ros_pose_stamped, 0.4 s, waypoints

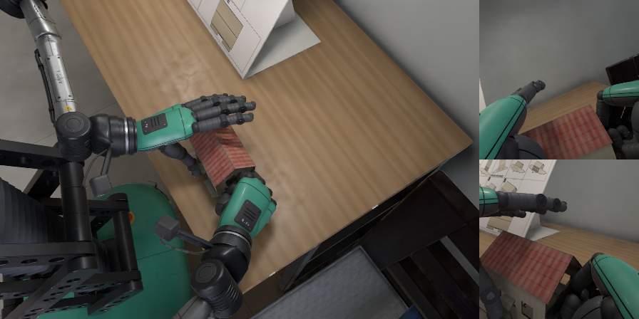R 403 -53 12, -4 64 -76, 82 46 34, 0, tips 21 44 81, 19 40 121, 6 43 74, -10 40 66, -22 39 60. L 381 -11 54, 56 -23 -80, -83 -18 -53, 96, tips 15 1 124, 27 -143 97, 4 -153 102, -17 -145 97, -38 -123 85. Base. Camera 362 -306 659, 9 41 -91, 96 -28 -3
right_pose: {position: {x: 0.4033, y: -0.0530, z: 0.0122}, orientation: {x: -0.429, y: -0.835, z: -0.294, w: 0.177}}
right_gripper: {position: 0.0000}
right_thumb: {thumb_x: 0.0209, thumb_y: 0.0439, thumb_z: 0.0805}
right_index: {index_x: 0.0187, index_y: 0.0401, index_z: 0.1209}
right_middle: {middle_x: 0.0060, middle_y: 0.0431, middle_z: 0.0744}
right_ring: {ring_x: -0.0099, ring_y: 0.0403, ring_z: 0.0664}
right_little: {little_x: -0.0223, little_y: 0.0386, little_z: 0.0600}
left_pose: {position: {x: 0.3813, y: -0.0111, z: 0.0543}, orientation: {x: -0.707, y: 0.631, z: -0.302, w: 0.104}}
left_gripper: {position: 0.0960}
left_thumb: {thumb_x: 0.0154, thumb_y: 0.0014, thumb_z: 0.1243}
left_index: {index_x: 0.0271, index_y: -0.1432, index_z: 0.0971}
left_middle: {middle_x: 0.0045, middle_y: -0.1534, middle_z: 0.1018}
left_ring: {ring_x: -0.0172, ring_y: -0.1445, ring_z: 0.0971}
left_little: {little_x: -0.0384, little_y: -0.1230, little_z: 0.0852}
base: {forward: 0.0000, left: 0.0000, turn_left: 0.000}

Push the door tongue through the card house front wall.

right_pose: {position: {x: 0.4024, y: -0.0549, z: 0.0039}, orientation: {x: -0.430, y: -0.837, z: -0.289, w: 0.176}}
right_thumb: {thumb_x: 0.0209, thumb_y: 0.0440, thumb_z: 0.0806}
right_index: {index_x: 0.0177, index_y: 0.0401, index_z: 0.1210}
right_middle: {middle_x: 0.0060, middle_y: 0.0432, middle_z: 0.0743}
right_ring: {ring_x: -0.0102, ring_y: 0.0398, ring_z: 0.0667}
left_pose: {position: {x: 0.3883, y: -0.0101, z: 0.0539}, orientation: {x: -0.707, y: 0.631, z: -0.302, w: 0.104}}
left_thumb: {thumb_x: 0.0153, thumb_y: 0.0000, thumb_z: 0.1245}
left_middle: {middle_x: 0.0045, middle_y: -0.1528, middle_z: 0.1023}
base: {forward: -0.0001, left: 0.0000, turn_left: 0.000}
